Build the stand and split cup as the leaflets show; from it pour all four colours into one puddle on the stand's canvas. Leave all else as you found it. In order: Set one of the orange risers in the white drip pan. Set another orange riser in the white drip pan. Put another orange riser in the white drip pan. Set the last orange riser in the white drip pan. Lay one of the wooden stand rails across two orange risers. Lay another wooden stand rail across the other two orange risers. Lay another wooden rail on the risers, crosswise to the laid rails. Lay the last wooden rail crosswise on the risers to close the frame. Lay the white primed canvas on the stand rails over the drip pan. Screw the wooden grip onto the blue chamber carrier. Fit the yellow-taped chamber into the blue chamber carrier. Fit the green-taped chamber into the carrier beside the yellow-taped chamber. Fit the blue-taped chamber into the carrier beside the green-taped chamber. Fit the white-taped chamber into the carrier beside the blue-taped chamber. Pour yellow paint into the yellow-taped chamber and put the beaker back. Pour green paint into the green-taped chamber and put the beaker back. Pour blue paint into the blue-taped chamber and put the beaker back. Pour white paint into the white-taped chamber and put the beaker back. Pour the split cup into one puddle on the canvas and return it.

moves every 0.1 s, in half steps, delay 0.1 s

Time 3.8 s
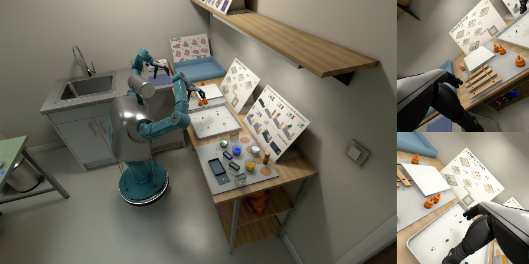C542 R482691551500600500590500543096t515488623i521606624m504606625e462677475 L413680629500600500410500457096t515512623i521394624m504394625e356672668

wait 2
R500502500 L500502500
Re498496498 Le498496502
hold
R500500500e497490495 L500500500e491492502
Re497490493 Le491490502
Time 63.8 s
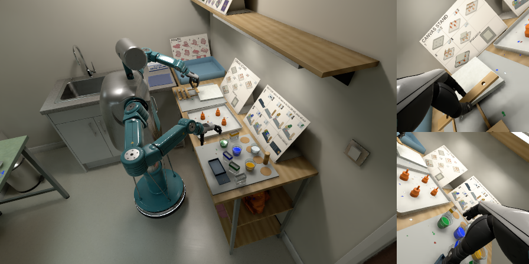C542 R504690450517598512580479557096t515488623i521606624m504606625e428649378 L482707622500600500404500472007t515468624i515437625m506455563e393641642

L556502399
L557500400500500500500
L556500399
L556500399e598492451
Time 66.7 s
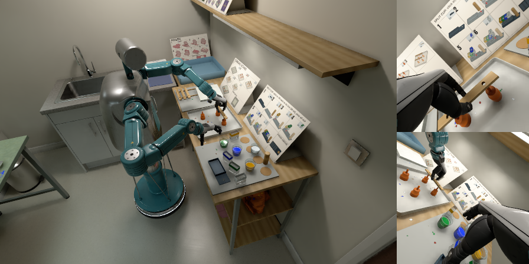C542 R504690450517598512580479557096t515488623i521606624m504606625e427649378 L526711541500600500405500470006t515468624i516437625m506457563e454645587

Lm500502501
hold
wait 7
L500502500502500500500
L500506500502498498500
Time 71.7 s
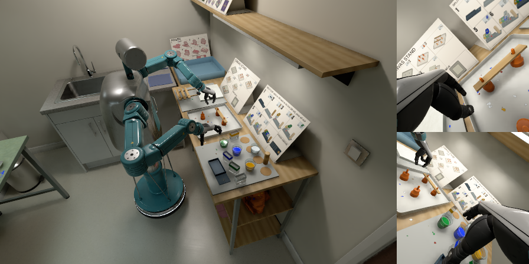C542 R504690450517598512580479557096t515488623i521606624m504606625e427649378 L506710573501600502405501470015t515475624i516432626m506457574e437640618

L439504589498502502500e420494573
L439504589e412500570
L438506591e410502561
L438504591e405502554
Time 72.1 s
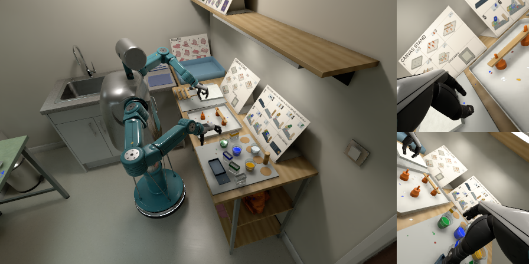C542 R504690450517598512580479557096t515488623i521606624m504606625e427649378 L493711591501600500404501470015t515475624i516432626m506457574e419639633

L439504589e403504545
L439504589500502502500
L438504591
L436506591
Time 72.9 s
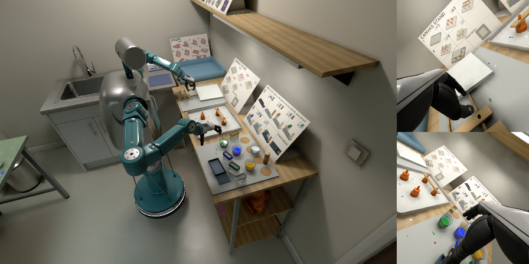C542 R504690450517598512580479557096t515488623i521606624m504606625e427649378 L467712629500600500404500472015t515475624i516432626m506457574e377644643

L459502561
L473502543
L482502527
hold
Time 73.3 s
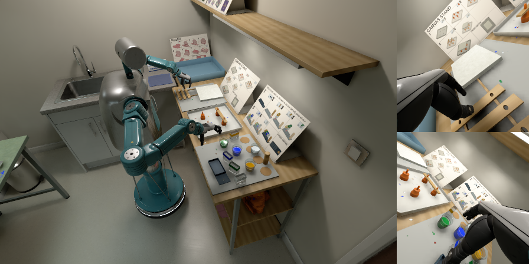C542 R504690450517598512580479557096t515488623i521606624m504606625e427649378 L461713638500600500404500473015t515475624i516432626m506457574e367646642

L497500504
hold
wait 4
L500518500
L502534500
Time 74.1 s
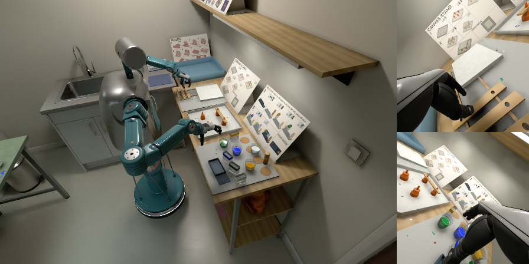C542 R504690450517598512580479557096t515488623i521606624m504606625e427649378 L461713639500600500404500472015t515475624i516432626m506457574e367646642

L502540502500500502500
L502538502
L500534500
L498530500
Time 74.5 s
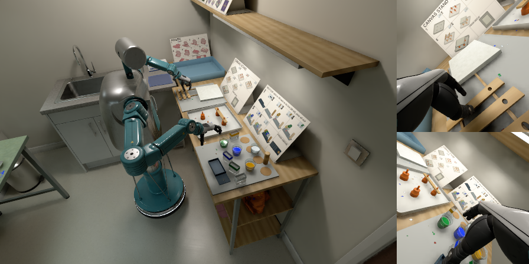C542 R504690450517598512580479557096t515488623i521606624m504606625e427649378 L461721639499600500404499472015t515475624i516432626m506457574e371646643

L500524500
L504518501
L502510500
L500504500
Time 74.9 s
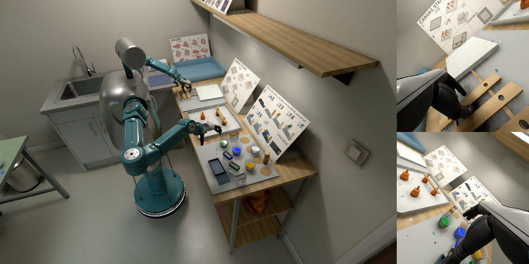C542 R504690450517598512580479557096t515488623i521606624m504606625e427649378 L461726639499600500404499473015t515475624i516432626m506457574e372647643

hold
hold
Lt500495500i500506500
hold
Lt500495500i500506500
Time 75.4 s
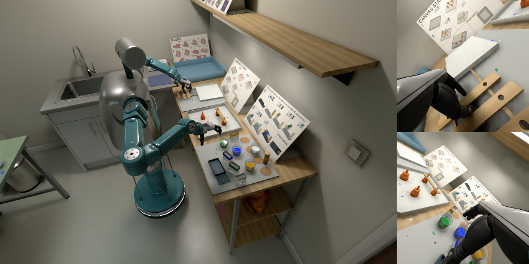C542 R504690450517598512580479557096t515488623i521606624m504606625e427649378 L461726639499600500404499472012t515472624i516435626m506457574e372647643

Lt500498500i500504500
Lt500495499i500507498m500500499
Lt501489497i502512496m500500497
Lt502484495i503516494
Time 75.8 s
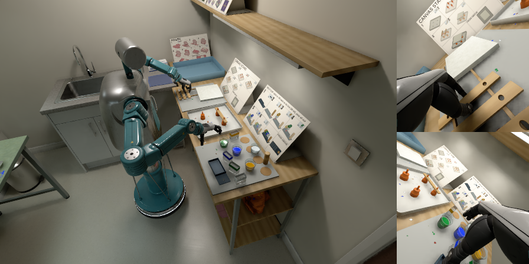C542 R504690450517598512580479557096t515488623i521606624m504606625e427649378 L461726639499600500404499472008t515471625i515438626m506456573e372647643

Lm500500497
Lt501483495i502516495m500500497
Lm500500497
Lm500500497
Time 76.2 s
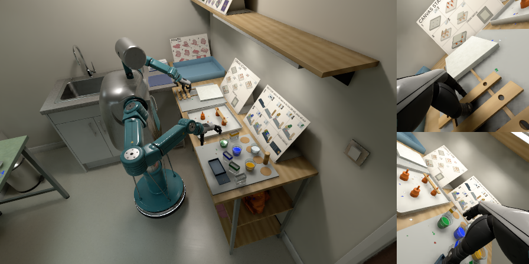C542 R504690450517598512580479557096t515488623i521606624m504606625e427649378 L461726639499600500404499472008t515470624i516439626m506456569e372647643

hold
Lt502483495m500500497
L500496500
L500480500m500500497
L500456500
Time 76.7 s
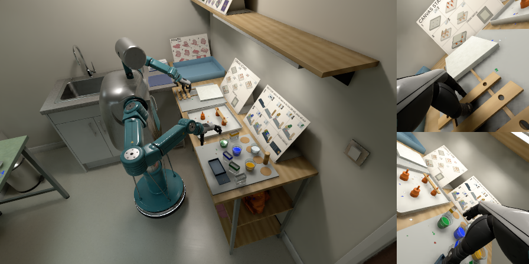C542 R504690450517598512580479557096t515488623i521606624m504606625e427649378 L461725639499600500404499473008t515470624i516439626m506456566e372647643

L500430498m500499497
L504416493
L513432466
L524458435
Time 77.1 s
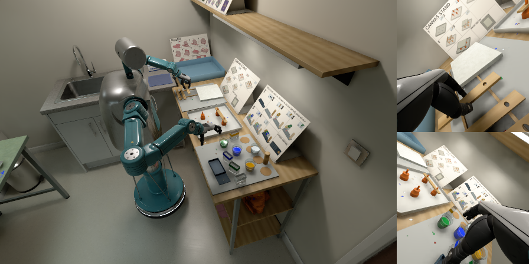C542 R504690450517598512580479557096t515488623i521606624m504606625e427649378 L461711638500600500404500472008t515470624i516439626m506455563e369645642

L533480409
L537494397
L539500392e587484504
L539500392500498500500e599482496
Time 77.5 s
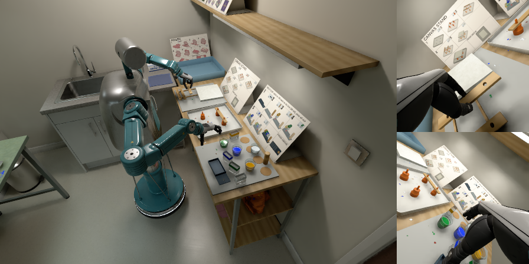C542 R504690450517598512580479557096t515488623i521606624m504606625e428649378 L468707619499600500404499472008t515470624i515439626m506455563e383643643

L538498394e607480487
L539500392
L539500392
L539500392
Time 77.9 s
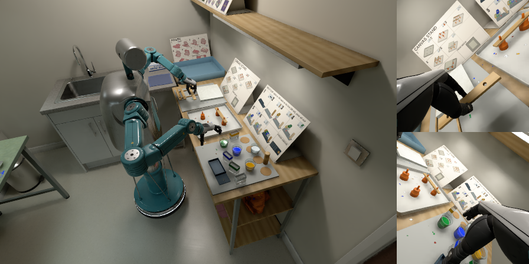C542 R504690450517598512580479557096t515488623i521606624m504606625e428650378 L476707597499600501404499472008t515470624i515439626m506455563e405640639

L539500392e613492446
L539500392e609494437
L539500392e603498427
L539500392498498500500e593504423
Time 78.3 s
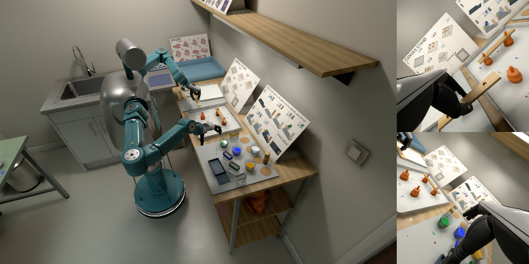C542 R504690450517598512580479557096t515488623i521606624m504606625e428650378 L484707574499600501404499471008t515470624i516439626m506455563e428639626

L539500392e587504414
L536502393e578506410
L536500393e568506406
L536498395e558508406
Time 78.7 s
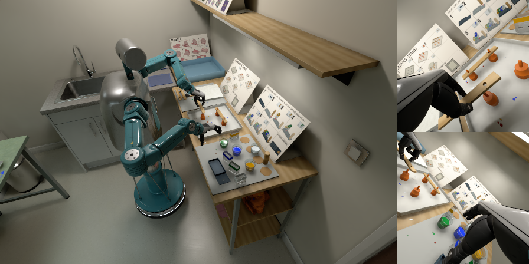C542 R504690450517598512580479557096t515488623i521606624m504606625e428649378 L492707552499600500405499470008t515470624i515439626m506455563e444640608

L533502407e546510414
L527506426
L515514456
L505520485
